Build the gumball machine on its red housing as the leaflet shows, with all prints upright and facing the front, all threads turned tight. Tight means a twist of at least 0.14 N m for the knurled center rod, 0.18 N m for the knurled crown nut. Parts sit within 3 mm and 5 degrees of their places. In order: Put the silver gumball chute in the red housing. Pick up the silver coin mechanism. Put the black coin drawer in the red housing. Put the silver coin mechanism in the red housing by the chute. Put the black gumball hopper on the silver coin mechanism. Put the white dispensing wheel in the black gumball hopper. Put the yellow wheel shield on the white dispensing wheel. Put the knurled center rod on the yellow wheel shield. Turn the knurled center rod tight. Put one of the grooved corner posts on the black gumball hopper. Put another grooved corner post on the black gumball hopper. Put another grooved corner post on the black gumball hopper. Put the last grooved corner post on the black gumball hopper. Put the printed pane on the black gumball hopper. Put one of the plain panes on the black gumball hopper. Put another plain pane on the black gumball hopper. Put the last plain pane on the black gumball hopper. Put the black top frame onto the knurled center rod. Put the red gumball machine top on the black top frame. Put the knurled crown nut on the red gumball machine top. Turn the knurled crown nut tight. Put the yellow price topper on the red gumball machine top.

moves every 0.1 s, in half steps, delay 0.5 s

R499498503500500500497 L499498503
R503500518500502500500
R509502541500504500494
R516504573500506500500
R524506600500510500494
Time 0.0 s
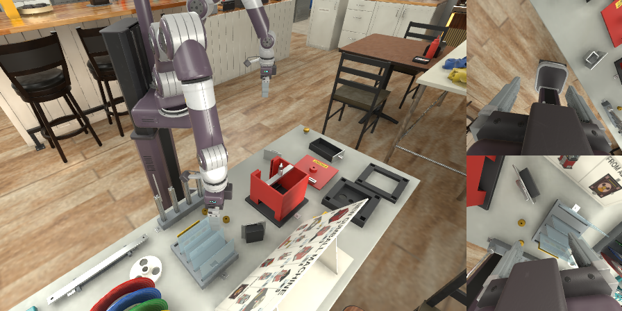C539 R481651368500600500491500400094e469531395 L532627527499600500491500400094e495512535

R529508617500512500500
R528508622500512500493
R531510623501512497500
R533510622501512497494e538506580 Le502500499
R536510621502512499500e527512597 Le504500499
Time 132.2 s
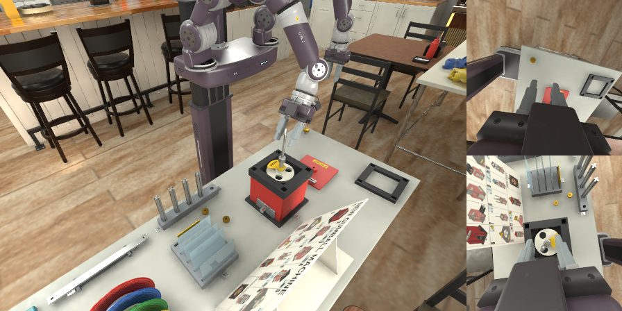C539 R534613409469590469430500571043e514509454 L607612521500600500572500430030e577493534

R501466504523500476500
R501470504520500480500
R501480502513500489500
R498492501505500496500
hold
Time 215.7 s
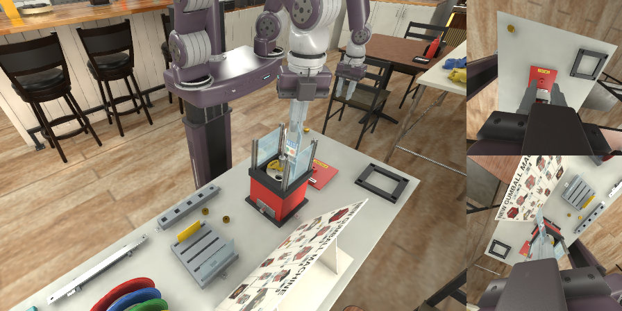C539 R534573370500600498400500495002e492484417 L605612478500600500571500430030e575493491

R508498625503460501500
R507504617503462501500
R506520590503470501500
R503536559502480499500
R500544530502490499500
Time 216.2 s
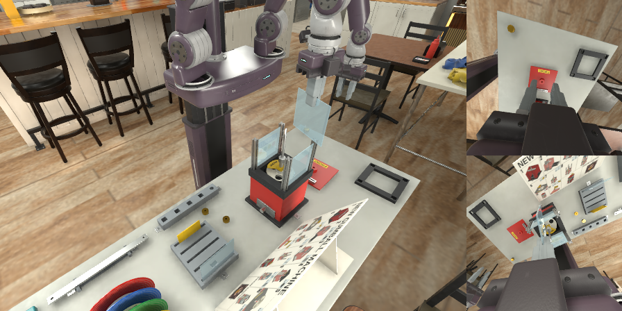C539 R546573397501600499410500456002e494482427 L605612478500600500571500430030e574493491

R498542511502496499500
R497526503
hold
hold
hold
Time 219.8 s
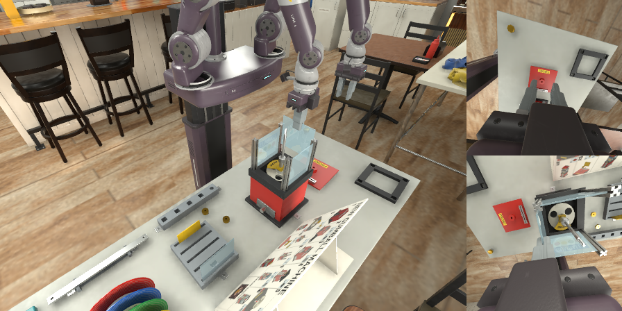C539 R548611421500600500425500434002e511495432 L605612478500600500571500430030e575493491

hold
hold
R496502500500500500515
hold
hold
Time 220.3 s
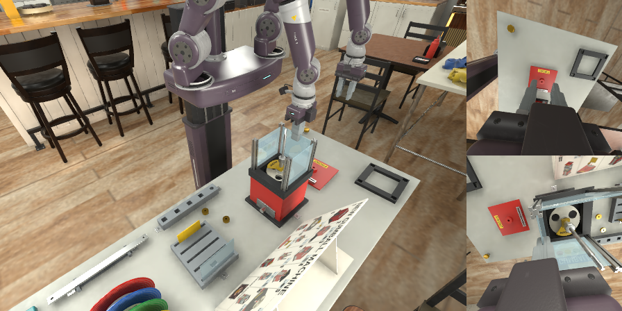C539 R548621421500600500425500434002e517502431 L605612478500600500571500430030e575493491

hold
R498482501
R498454501
R496426501
R496404501
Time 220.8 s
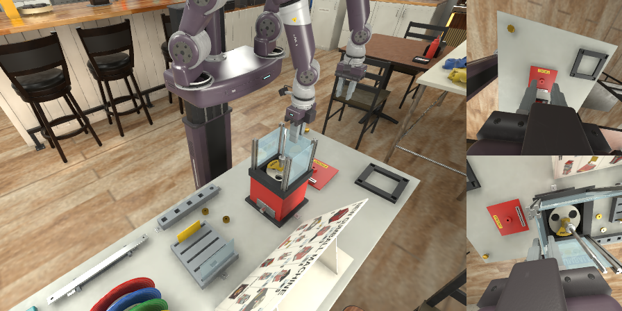C539 R547621421500600500425500434017e517502430 L605612478500600500571500430030e575493491

R495394498500502500500
R493392494
R478416476501512502500
R458452450501530502500
R438498425501542502500
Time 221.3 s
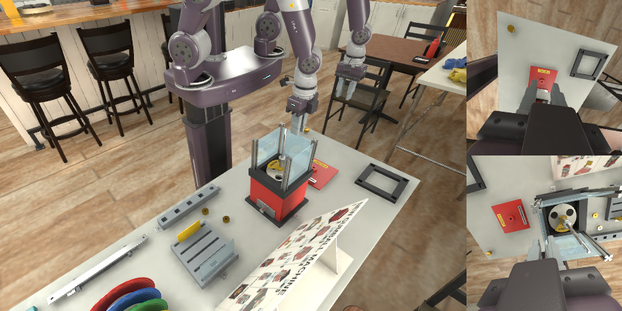C539 R547608421500600500425500434017e509493433 L605612478500600500571500430030e575493491

R427538414501548502500
R422562410501550502500
R422570410499550503500
R424568411499550503500
R422568412499552503500
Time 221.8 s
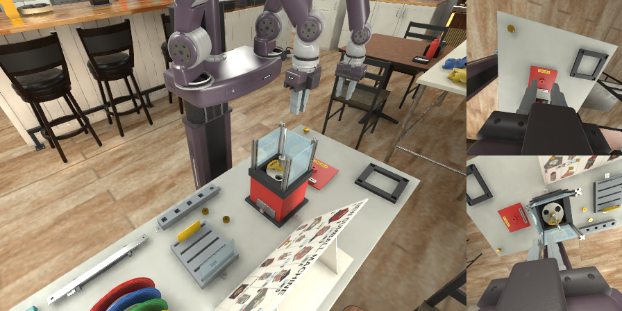C539 R540591412501600500415501448017e496484432 L605612478500600500571500430030e575493491

R422570412499552503500
R422570412497550503500
R422570412497550503500
R424570411498550501500
R424570411498550501500
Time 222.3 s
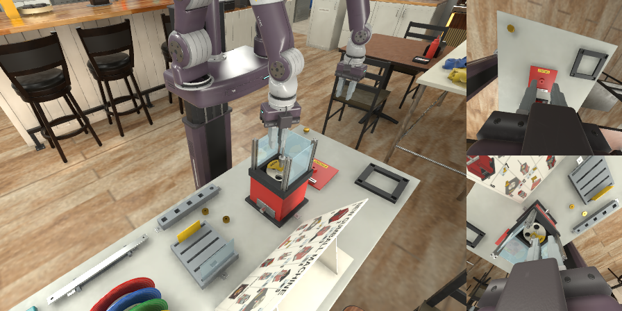C539 R523607391499600502401500486017e496490418 L605612478500600500571500430030e575493491

R422570412499550503500
R423568413499550503500
R425568413499550503500
R431566419497546503500
R441562432497540503500
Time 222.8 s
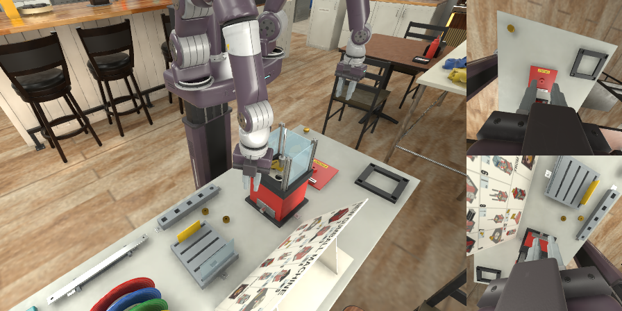C539 R502627365499600504406498535017e489508392 L605612478500600500571500430030e575493491

R455558453498528505500
R474552476498516505500
R488538492498506505500
R496518500497502503500
hold
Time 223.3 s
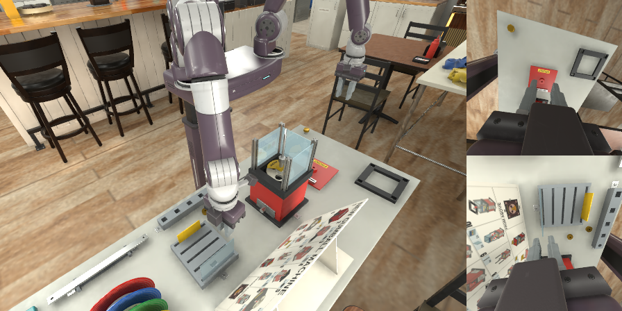C539 R484645344499600505428496570017e478528377 L605612478500600500571500430030e574493491

hold
hold
R498498501
hold
hold
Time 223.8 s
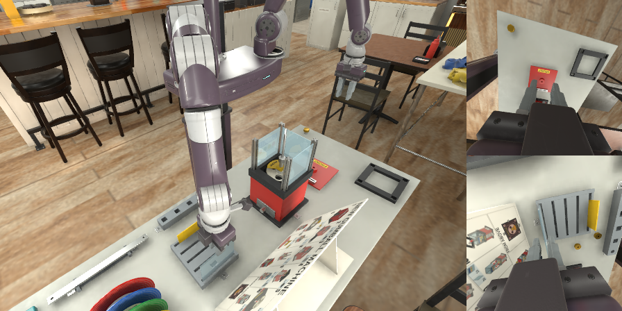C539 R481653341496600504434494575017e477536374 L605612478500600500571500430030e574493491

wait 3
R501498504
hold
hold
R501498502
hold
R499500503
R499514503
